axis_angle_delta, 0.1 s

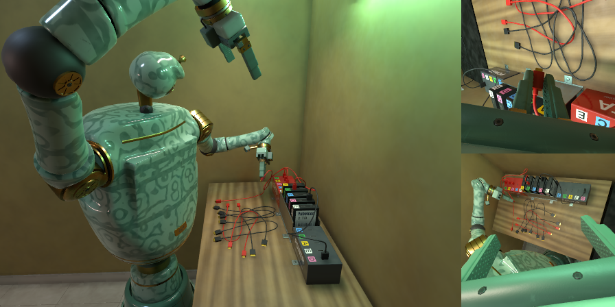R 366 21 690, 11 62 -78, 80 -52 -29, 110. L 233 505 181, 21 -64 -74, -7 75 -66, 15. Base. Camera 645 -542 700, -46 82 -34, 88 48 -2

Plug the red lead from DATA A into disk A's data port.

right position: 0.1 0.0 0.0
left position: 0.9 0.3 1.8; rotation: 0.36 -0.60 -0.71 9.9; gripper: 0.0
